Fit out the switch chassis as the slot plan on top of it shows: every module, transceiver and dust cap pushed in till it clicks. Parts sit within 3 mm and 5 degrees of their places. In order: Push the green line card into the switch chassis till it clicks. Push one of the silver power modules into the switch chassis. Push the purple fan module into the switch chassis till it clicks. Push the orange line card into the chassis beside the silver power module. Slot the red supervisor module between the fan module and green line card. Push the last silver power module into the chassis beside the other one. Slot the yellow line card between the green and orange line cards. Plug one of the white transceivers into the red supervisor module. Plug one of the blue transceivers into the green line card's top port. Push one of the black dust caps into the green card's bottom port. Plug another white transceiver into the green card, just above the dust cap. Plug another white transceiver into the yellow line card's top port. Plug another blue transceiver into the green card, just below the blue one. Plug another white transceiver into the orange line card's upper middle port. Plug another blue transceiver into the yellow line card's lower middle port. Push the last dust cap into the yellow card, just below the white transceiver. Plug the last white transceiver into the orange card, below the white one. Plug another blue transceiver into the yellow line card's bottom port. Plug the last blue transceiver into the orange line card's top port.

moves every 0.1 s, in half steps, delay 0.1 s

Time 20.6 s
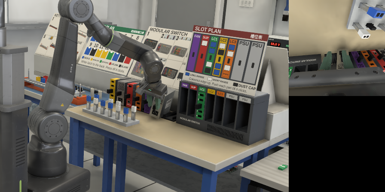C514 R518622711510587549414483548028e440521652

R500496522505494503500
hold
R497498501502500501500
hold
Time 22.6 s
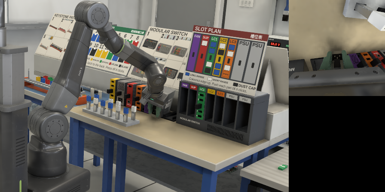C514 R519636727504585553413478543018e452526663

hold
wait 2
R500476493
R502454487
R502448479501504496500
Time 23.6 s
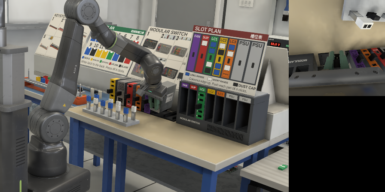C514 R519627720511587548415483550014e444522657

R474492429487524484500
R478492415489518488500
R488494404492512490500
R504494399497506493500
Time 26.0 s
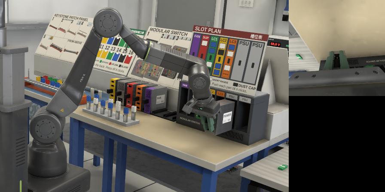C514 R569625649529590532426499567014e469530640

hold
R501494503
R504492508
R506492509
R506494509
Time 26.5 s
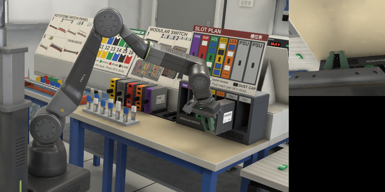C514 R570625650529590532426500567014e469530641

R506496509
R506496509
R504494508
R505494506
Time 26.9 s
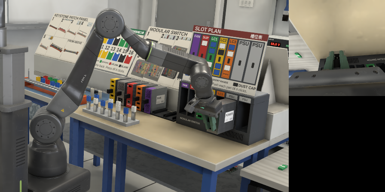C514 R571625652529590532426500567014e471531641

R507494507
R506494509
R506494509
R506494509
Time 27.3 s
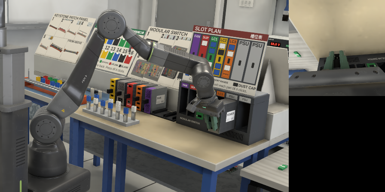C514 R573625653529590532426500567014e472532642

R506494509
R506494509
R506494509505500496500
R504494508
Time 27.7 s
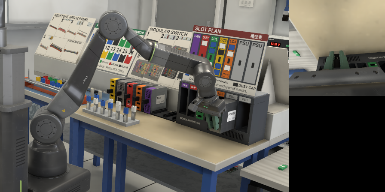C514 R575625655529590532426500567014e473532643

R502494504
hold
hold
hold
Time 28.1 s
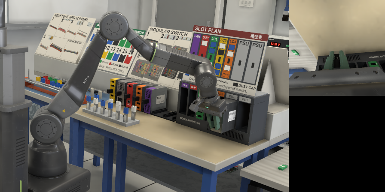C514 R576625657530590533426500567014e474533643

R515494517
R533494537
R544494552
R546492553
R542492548
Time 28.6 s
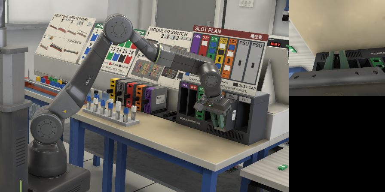C514 R582625663530590533426500567014e478536646

R535492541
R524492529
R516492518
R510492514
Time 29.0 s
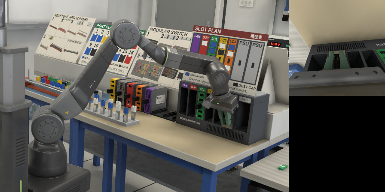C514 R590625672529590533426500567014e484541651

R509492511
R506492509
R507492507
hold
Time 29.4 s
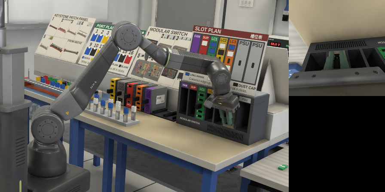C514 R591625673529590533426500567014e486542651

hold
R503490502
R500496500500500500515
R500496500500500500514
hold
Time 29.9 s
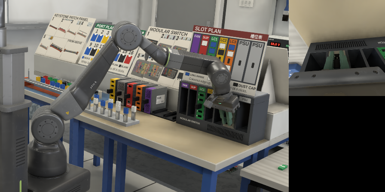C514 R591625673529590532426500567014e486542651

hold
R496502499
R481500482
R462496464
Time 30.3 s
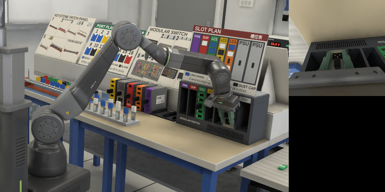C514 R591625673530590533426500567028e485542651

R444492457
R435492468
R431494501
R431494537
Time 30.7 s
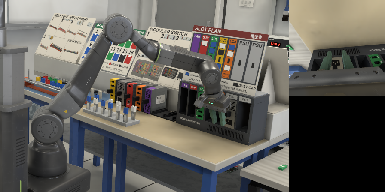C514 R579624666530590533426500567028e477535647

R427496564
R423496573
R420496578
R419494580
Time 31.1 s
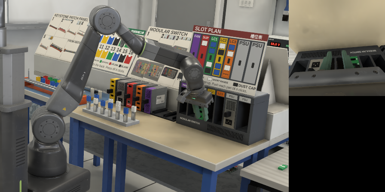C514 R564623679530590533426500567028e465529651

R420494581
R421496580
R420496578
R420496578
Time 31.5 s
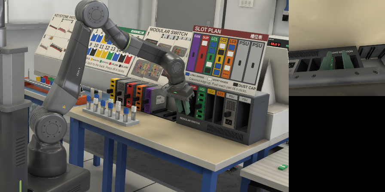C514 R547623697530590532426500568028e453525654

R421494580
R421496580
R420496578
R420496578
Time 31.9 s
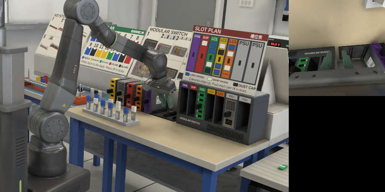C514 R531622714530590532426500568028e443522657

R421496580
R423496578
R429496572
R438496562
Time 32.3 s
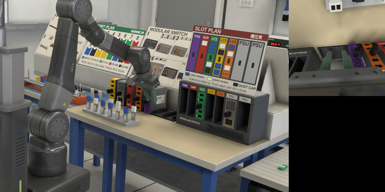C514 R514621731530590532426500568028e437521659

R452498545
R467498531
R483498515
R494498505
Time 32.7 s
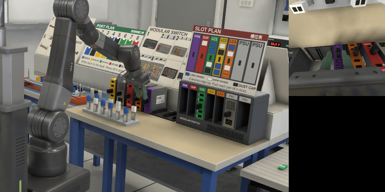C514 R505621740530590532426500567028e434522662

hold
hold
R507520505
R512540511
R514554515
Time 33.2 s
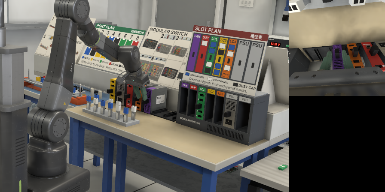C514 R506624741529590533426500567028e434522663

R515554517
R513546516
R513534513
R511520512
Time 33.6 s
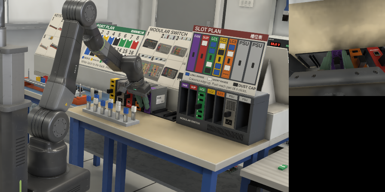C514 R509634744529590532426500567028e440525672

R509510511
R504504505
hold
hold
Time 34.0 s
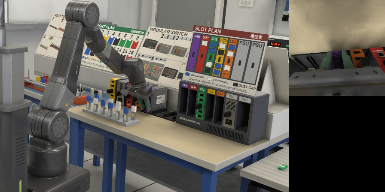C514 R510637746529590533426500567028e442527675

R498498499501500498472
hold
hold
hold
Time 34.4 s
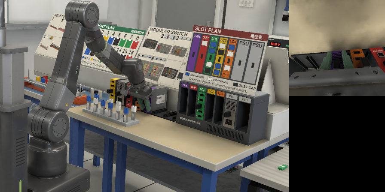C514 R510637746530590533426500567027e442527675

hold
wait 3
R499476497
R499454494
R500448486
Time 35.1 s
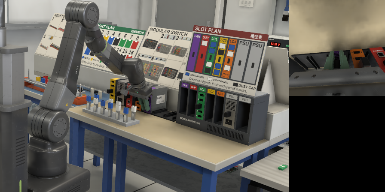C514 R510636746530590533426500567014e442527674

R500458471
R502472448
R505486426
R507494408
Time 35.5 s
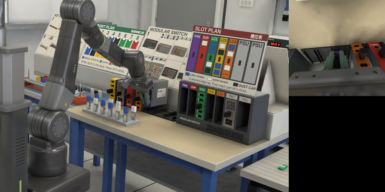C514 R511627740529590533426500567014e438524667

R508494399
R508494396
R508494399
R509494402
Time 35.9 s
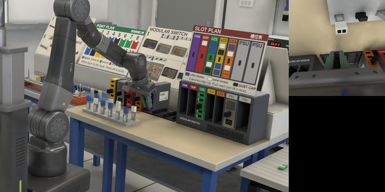C514 R512627720529590533426499567014e434520655

R509494402
R507494398
R509492397
R512492404
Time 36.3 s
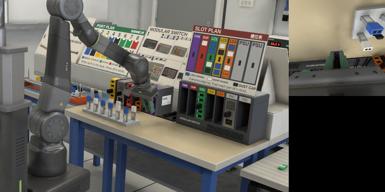C514 R514626698529590533426499567014e430519646

R518494420
R535496466
R551498511
R547498530
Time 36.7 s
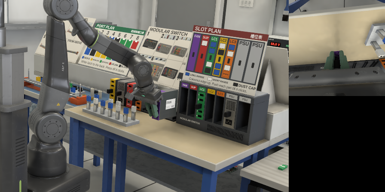C514 R519625683530590533426499567014e429518643

R530498528
R513496516
hold
hold
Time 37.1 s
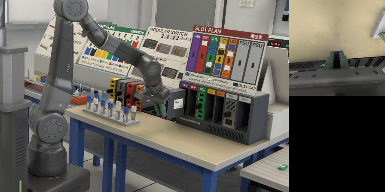C514 R526625688529590532426500567014e436519647

hold
R503498507502500497500
R507498515
R510498517
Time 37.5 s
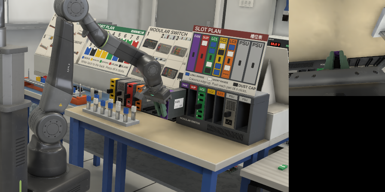C514 R527625689530589533426500567014e436519647

R511498515
R514498515
R515496517
R516496518
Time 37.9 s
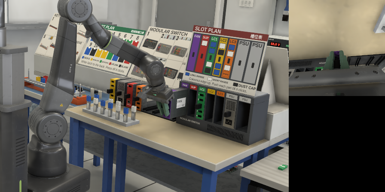C514 R530625692530589533426500567014e439520649

R519496522
R529496532
R537496542504498498500
R544496549
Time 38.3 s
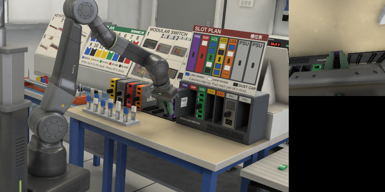C514 R535625698530590533426500567014e443522652

R546496553
R542496548
R533496540
R522496527
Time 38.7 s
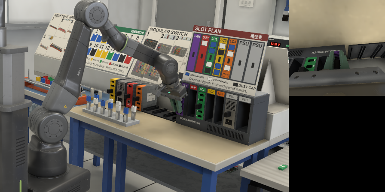C514 R545626709530589534426500567014e452525659

R515496517
R511496512
R509494511
R506494509
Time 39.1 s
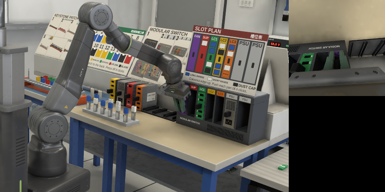C514 R548626713530589534426500567014e456527662

hold
hold
R502494504
R500496500500500500514
hold
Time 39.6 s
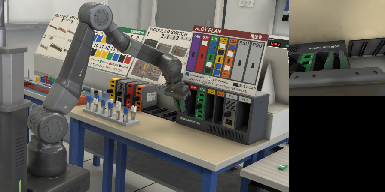C514 R548626713530589534426500567014e456527662

hold
hold
R499498497
R482498483
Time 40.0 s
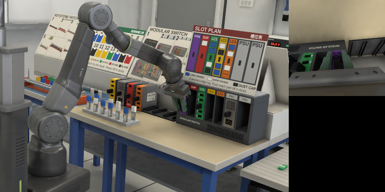C514 R548625712530589533426500567028e456527662

R465496466
R450490456
R443490463
R438492494
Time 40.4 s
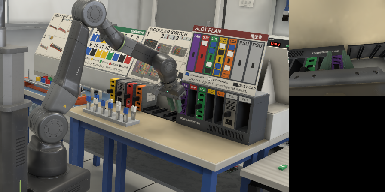C514 R541624706530589534426500567028e450524658

R438494528
R436496555
R433496570
R430496578
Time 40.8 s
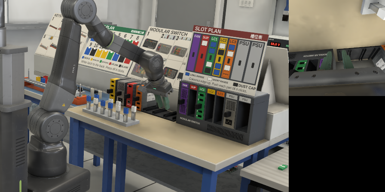C514 R527623713530589534426500567028e441522655

R428494577
R428494577500500500500
R428494577
R431496576
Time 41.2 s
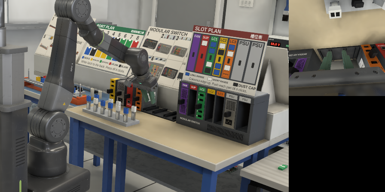C514 R512622730530589533426500567028e436521658

R432496575
R439496568
R446494558
R459496542
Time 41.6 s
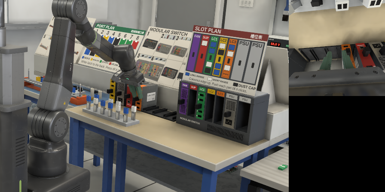C514 R499622745530589533426500567028e432522663

R474498528
R488498514
R495498504
R498498499
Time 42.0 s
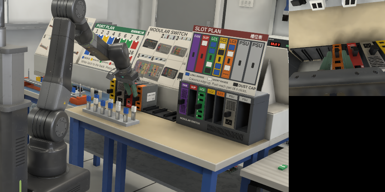C514 R494621750530589533426500567028e431522665

hold
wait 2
R505518503
R510538510
R514552515499500502500
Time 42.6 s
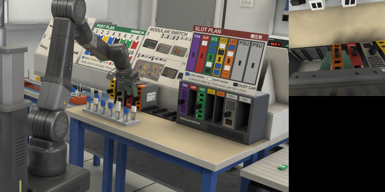C514 R494622751530589533426500567028e431522666

R514552515
R514544512
R512532511
R510518510
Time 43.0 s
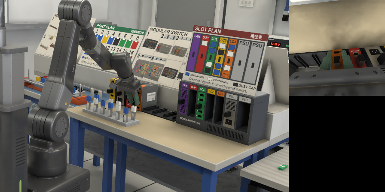C514 R497633754529590533426500567028e436526675

R509510508
R505504506
hold
hold
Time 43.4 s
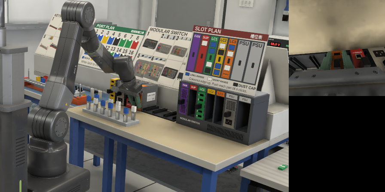C514 R499636756529590533426500567028e438528678

R498498499500500500472
hold
hold
R499498497
hold
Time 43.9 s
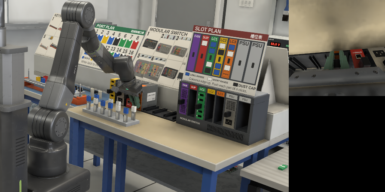C514 R499636756529590533426500567014e438528679

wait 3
R498474496
R499452494
R501446484
R507460468501500498500
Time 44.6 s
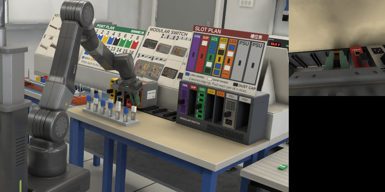C514 R499632756529590532426500567014e437526676

R517476444
R526488419
R531494402
R532496396501500498500
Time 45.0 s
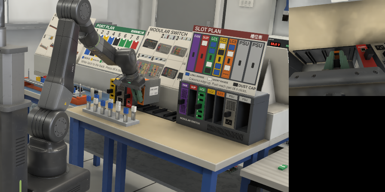C514 R503627744529590533426500567014e435523667

R533496394
R531496395
R525496396
R519496397
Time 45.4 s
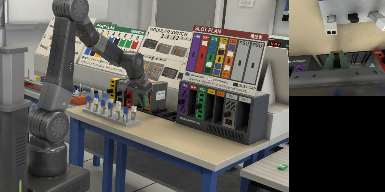C514 R510626722529590533426499567014e434520656

R514494398
R511496396
R512496397
R520496400
